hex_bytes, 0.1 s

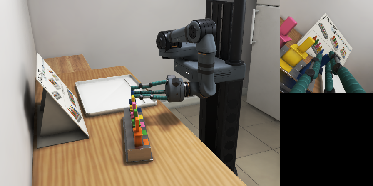R -41 435 1099, -100 -1 -8, 1 -100 0, 25. Base. Camera 568, -2 37 93, 100 4 0

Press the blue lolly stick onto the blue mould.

7FF8737FE800800800FFF800800800
